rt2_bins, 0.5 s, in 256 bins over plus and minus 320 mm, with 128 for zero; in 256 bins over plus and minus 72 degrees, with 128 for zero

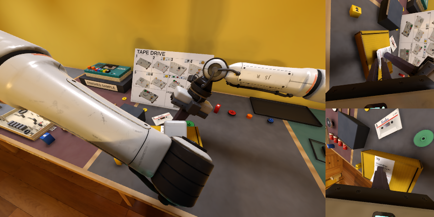R 437 -90 90, -8 49 -87, -23 -86 -46, 0. L 379 -83 105, 63 -13 -77, 75 -16 64, 10. Base. Camera 153 -15 458, 75 -13 -65, -17 -99 0

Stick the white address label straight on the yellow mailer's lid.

0 128 128 128 128 128 128 255 128 128 128 128 128 128 207 128 128 128
